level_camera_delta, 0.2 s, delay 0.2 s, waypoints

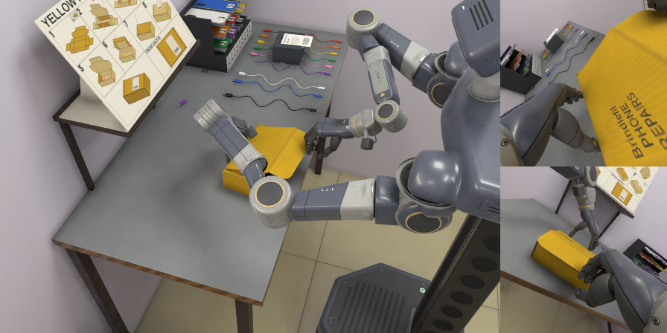R 168 898 904, -34 94 3, -88 -33 36, 15, tips 15 31 125, 21 62 126, 4 60 124, -12 61 121, -28 65 109. L -58 936 967, -3 100 2, -42 0 -91, 91, tips 16 5 124, 21 -101 126, 4 -102 125, -12 -102 121, -27 -100 104. Base. Camera 1005, -1 73 69, 100 2 0

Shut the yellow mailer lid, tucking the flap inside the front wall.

R491500504500500500503t500500500i501499500m500505502r499503500l500500500 L500500500500500500501t501499500i500497499m500500500r500501500l500499499 B500501500
